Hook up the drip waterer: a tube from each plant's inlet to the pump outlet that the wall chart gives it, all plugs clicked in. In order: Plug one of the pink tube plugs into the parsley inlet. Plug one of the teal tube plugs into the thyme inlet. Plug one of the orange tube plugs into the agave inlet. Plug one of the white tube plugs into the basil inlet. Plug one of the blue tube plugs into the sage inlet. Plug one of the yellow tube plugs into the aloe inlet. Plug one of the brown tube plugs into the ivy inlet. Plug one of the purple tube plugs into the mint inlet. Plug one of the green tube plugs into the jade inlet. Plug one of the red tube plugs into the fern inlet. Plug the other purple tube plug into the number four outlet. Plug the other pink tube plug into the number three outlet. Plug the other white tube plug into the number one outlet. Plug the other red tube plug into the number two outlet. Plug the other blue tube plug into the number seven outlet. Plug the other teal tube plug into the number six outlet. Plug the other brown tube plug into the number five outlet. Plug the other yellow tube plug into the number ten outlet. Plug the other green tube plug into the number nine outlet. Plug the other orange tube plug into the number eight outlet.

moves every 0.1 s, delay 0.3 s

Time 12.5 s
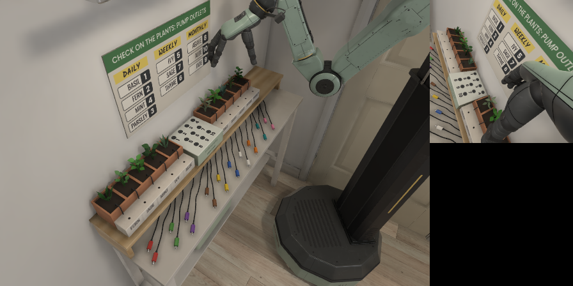C546 R517621465500600500400500493115t519487648i527625649m505626650r484626645e596632456

hold
B500500501
B500500505
B500500510
B500500516
B500500521
R500500499 B500500525
B500500529
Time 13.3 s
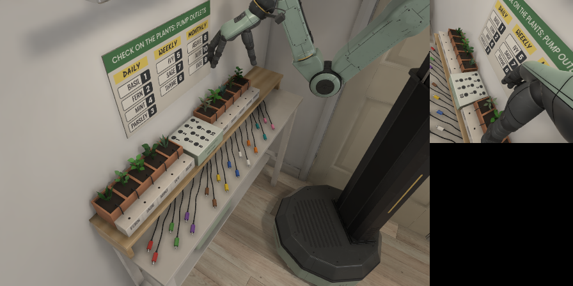C546 R517621463500600500400500492115t519487648i527625649m505626650r484626645e596632455

B500500534
R500500499 B500500539
B500500543
B500500547
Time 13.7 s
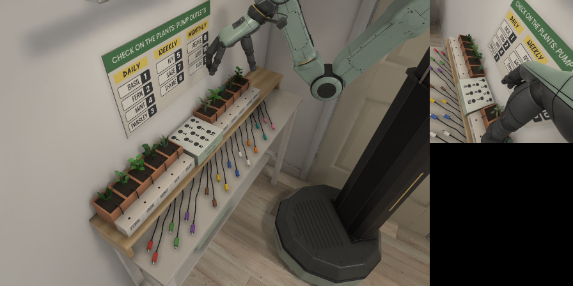C546 R516621452500600500401500484115t519487648i527625649m505626650r484626645e595632450

B500500550
B500500553
B500500556
B500500560
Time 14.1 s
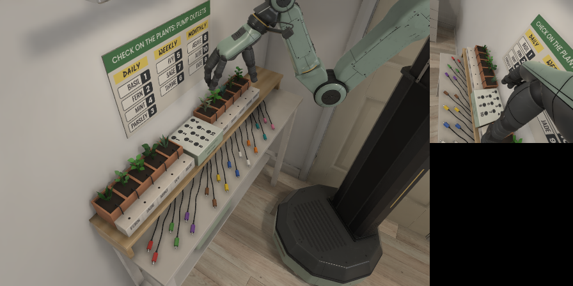C546 R515621432500600500404500472115t519487648i527625649m505626650r484626645e594632441

B500500562
B500500564
B500500565
B500500567
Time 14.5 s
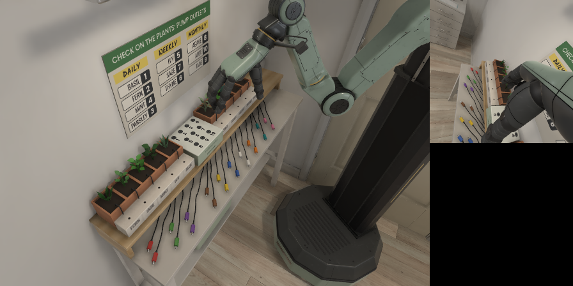C546 R519621406500600500411500455115t519487648i527625649m505626650r484626645e596632429

B500500569
R501500499 B500500570
B500500569
B500500569
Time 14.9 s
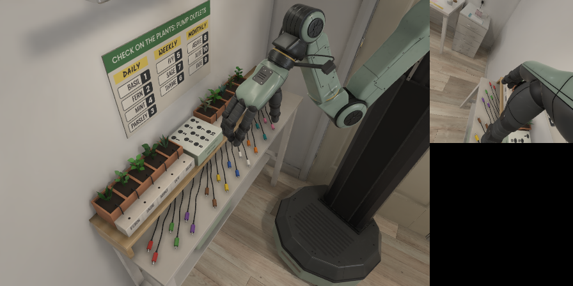C546 R529621378500600500421500438115t519487648i527625649m505626650r484626645e600632415

B500500569
B500500569
B500500568
B500500566
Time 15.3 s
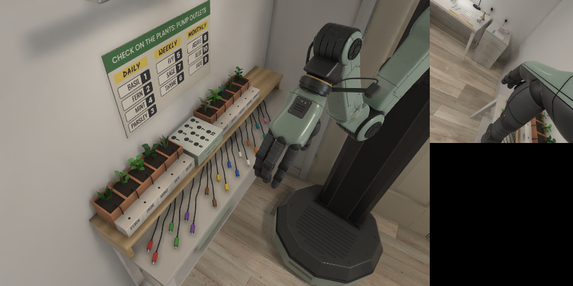C546 R547621350500600500436500423115t519487648i527625649m505626650r484626645e607632402

B500500564
B500500562
B500500560
B500500557
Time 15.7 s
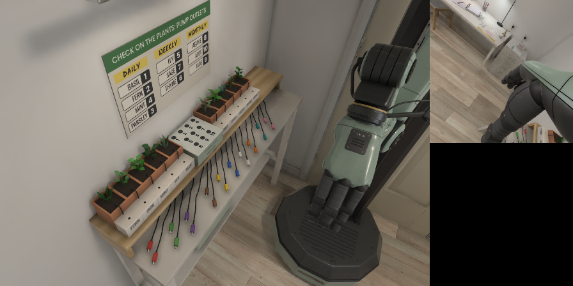C546 R568621328500600500454500411115t519487648i527625649m505626650r484626645e617632391

R499499500 B500500554
B500500550
B500500547
R500500501 B500500543
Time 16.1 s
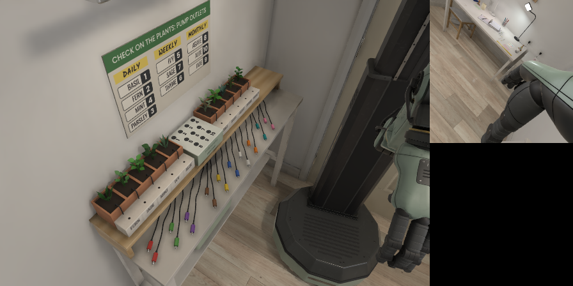C546 R591621312500600500471500404115t519487648i527625649m505626650r484626645e627632383

B500500539
B500500535
B500500530
R499500500 B500500526
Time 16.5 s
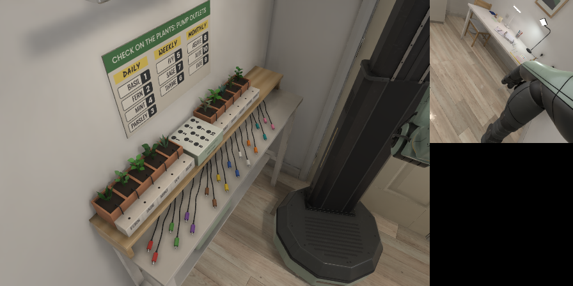C546 R611621303500600500486500401115t519487648i527625649m505626650r484626645e636632378

B500500521
B500500516
R499500500 B500500511
B500500506
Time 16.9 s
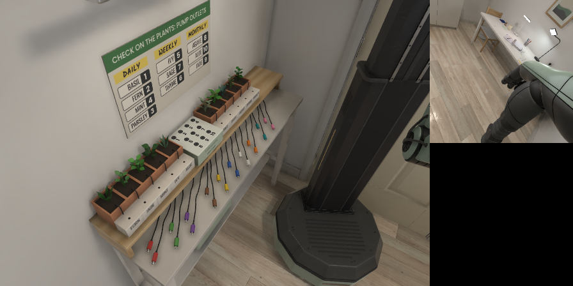C546 R624621298500600500495500400115t519487648i527625649m505626650r484626645e642632376

B502500500
B508500494
B517500486
B526499478
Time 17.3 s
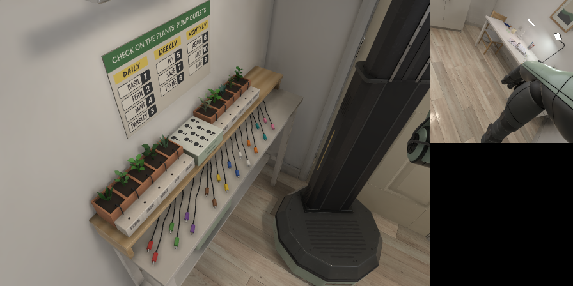C546 R629621297500600500499500400115t519487648i527625649m505626650r484626645e644632375

R499502497 B535499472
B543499468
B549498463
B554498457
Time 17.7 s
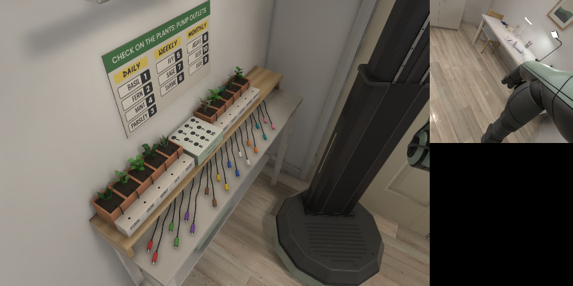C546 R623621292500600500495500400115t519487648i527625649m505626650r484626645e641632369

B557498456
B559498455
B559497454
R499500500 B558497455
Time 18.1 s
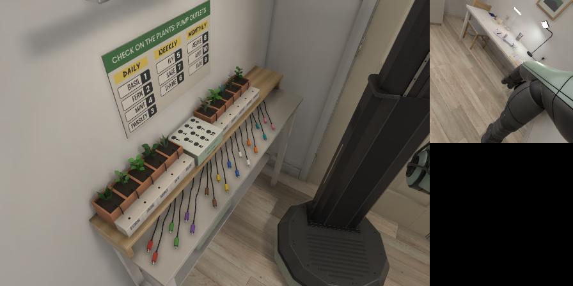C546 R605621276500600500484500401115t519487648i527625649m505626650r484626645e632632351

B555498459
B551498463
B544498465
B537499471
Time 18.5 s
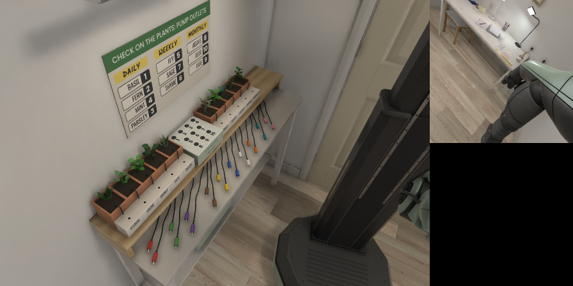C546 R580621260500600500470500405115t519487648i527625649m505626650r484626645e617632330

R501499502 B529499479
B520499485
R502499501 B511500492
B503500496
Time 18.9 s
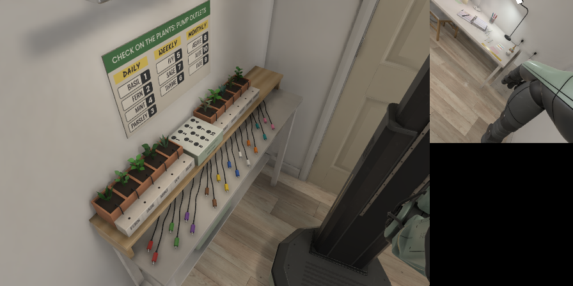C546 R559621250500600500460500408115t519487648i527625649m505626650r484626645e604632316

B499500490
B499500478
B500500467
R498501500 B500500459
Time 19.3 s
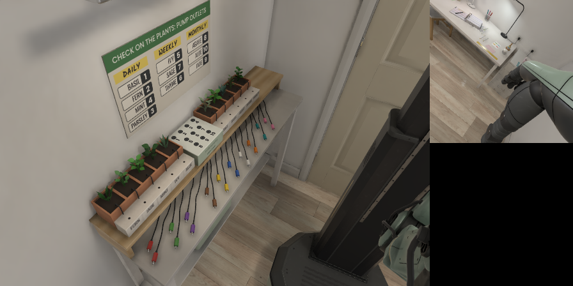C546 R554621247500600500457500410115t519487648i527625649m505626650r484626645e600632312

B500500452
R500499501 B500500445
B500500441
B500500439
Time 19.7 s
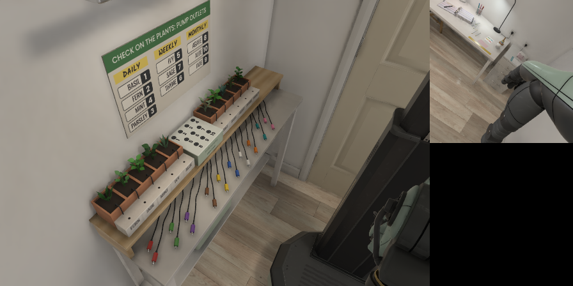C546 R544621257500600500449500414115t519487648i527625649m505626650r484626645e596632317

B500500438
R499501500 B500500440
B500500444
B500500449
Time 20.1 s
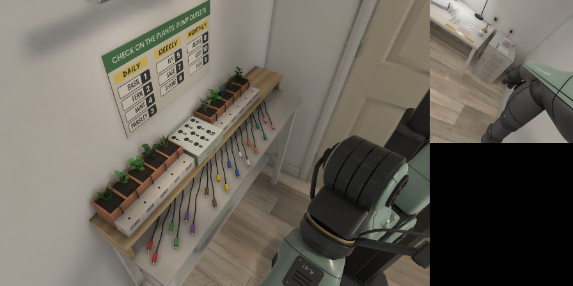C546 R526621277500600500435500424115t519487648i527625649m505626650r484626645e588632326

R501499500 B500500456
B500500465
B500500474
R500500498 B500500484
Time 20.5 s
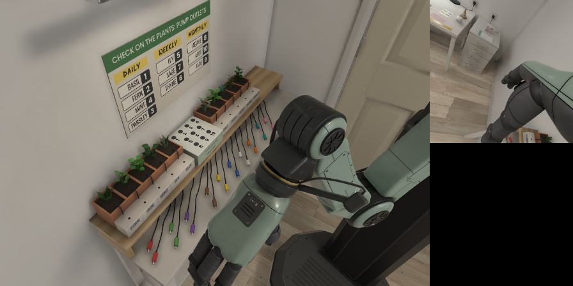C546 R512621299500600500422500437115t519487648i527625649m505626650r484626645e582632337

R501500498
hold
hold
hold
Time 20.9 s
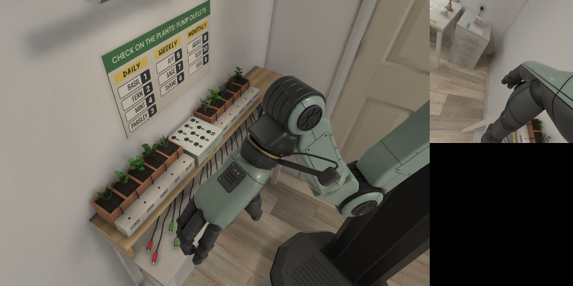C546 R507621310500600500417500444115t519487648i527625649m505626650r484626645e580632342

hold
hold
Ri499500500m500497500
Ri497500500m500477497r500485501
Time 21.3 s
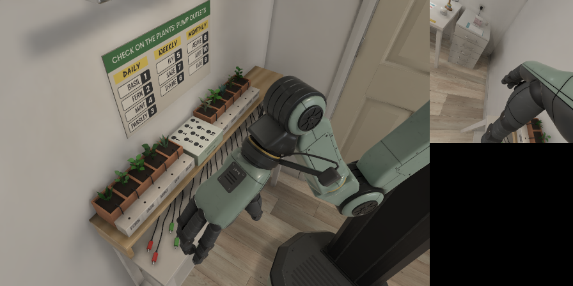C546 R508621310500600500417500444115t519487648i527625649m505626650r484626645e580632342

Ri495500500m501444479r500454492
Ri494500499m502435451r502429461
Rm502456447r503442442
Rm502484464r503473450
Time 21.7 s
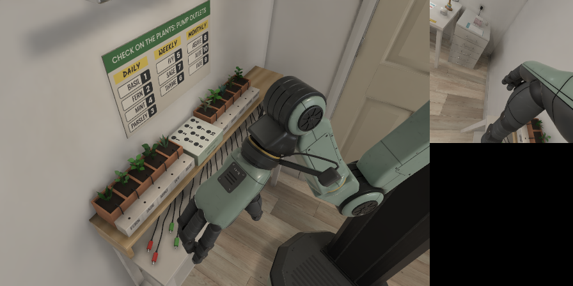C546 R508621310500600500417500444111t519487648i525625649m505609648r484616646e580632342

hold
Rm500500496r500499492
Rt500501500i499501500r500501495
R501504501t500504501i499497500r500501496
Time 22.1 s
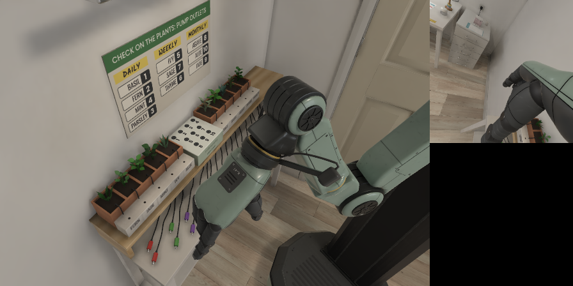C546 R508621310500600500417500444080t520487647i520620650m508552592r487548587e580632342

R503510503499501500500t500507501i500494500
R507520508499503500500t500509501i500491500
R511530515498505499500t500510501i500491500
R513535524497506499500t500510500i500490500
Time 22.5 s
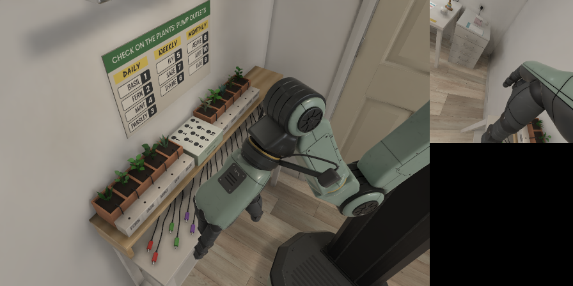C546 R508622310500600500417500444077t520490648i519618650m508553590r487549580e581633343

R514536531498506499500t500511500i500490497
R514535537498506499500t500510499i500489491
R514533541498506499500t500508497i501490486
R514530544498506499500t500509490i502491484
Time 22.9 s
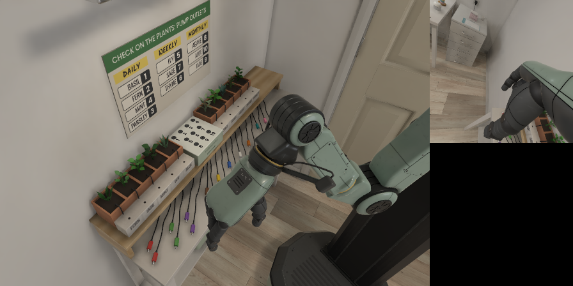C546 R513636318501600496413499450057t520503649i520605650m508553590r487548580e593639347

R514528545498506500500t501510483i502492489
R514526546498506500500t502509483i502491495
R514524548499506499500t501508489i501491499
R514522549499506499500t501509496i501495500
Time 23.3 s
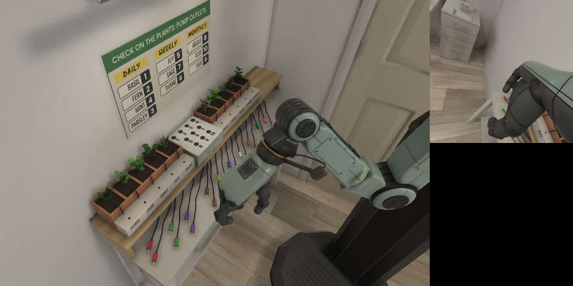C546 R519650337502600492409499458036t520516643i521590633m508553590r487548580e610644354

R515521550499505499500t500510499i500496500
R515519551499505499500i500497500
R515517552499505499500t500502500
R516515552499505498500t500501500
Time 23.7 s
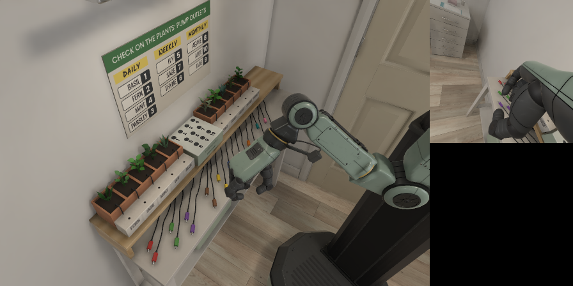C546 R525660358502599488406498467020t522527629i523581630m508553590r487548580e622645356

R516514553499504498500t500501500
R515512553500504499500t500500499i500498499m500500499r500500499
R515510553500504499500t500499500i500499500m501500500r500500499
R516508553500503498500t500500501i500501500r500499500
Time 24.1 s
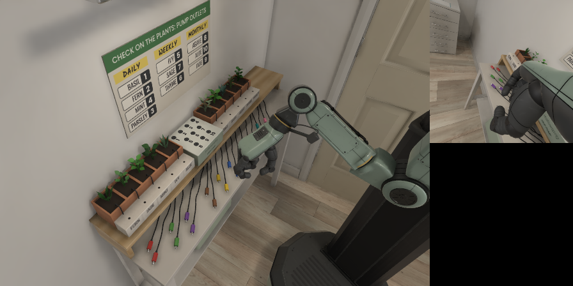C546 R532667381502599485403498474014t522533629i523579630m508553590r487548580e624646357

R516507553500503498500t500501501i500501501m500500501r500500501
R516505554500503499500
R516504554500503499500
R517502554500503499500
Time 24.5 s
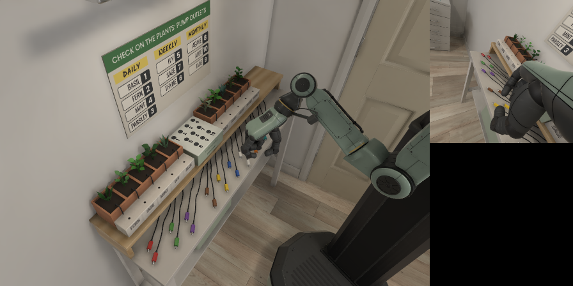C546 R539672404502599483402498479014t522533629i523579630m508552590r487548579e621645363

R517500554500502498500
R517499554500502498500
R517498553500502499500
R518496552500502499500
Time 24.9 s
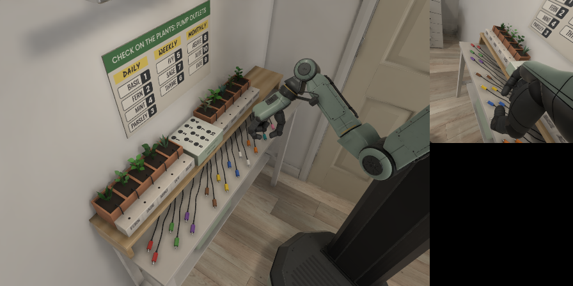C546 R547674428502598481401498484013t522533629i523579631m508552590r487548580e617643375

R518494552
R518493552501501499500
R518492551501502499500
R518491550
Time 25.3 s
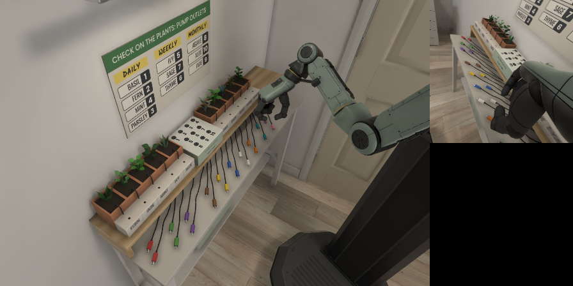C546 R555673452502598479401499487013t522533629i523579631m508552590r487548580e614637392

R518490549500501500500
R518490545
R517491542
R513493532
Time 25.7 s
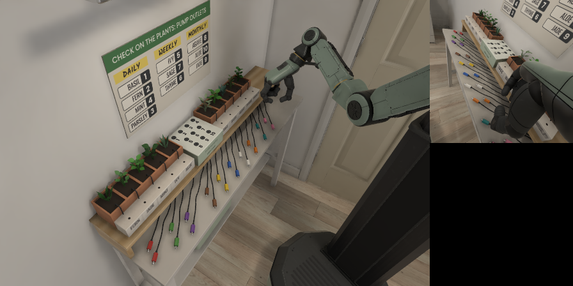C546 R563669474502598479401500489013t522533629i523579631m508552590r487548580e613627410

R508495520
R504498510
hold
hold
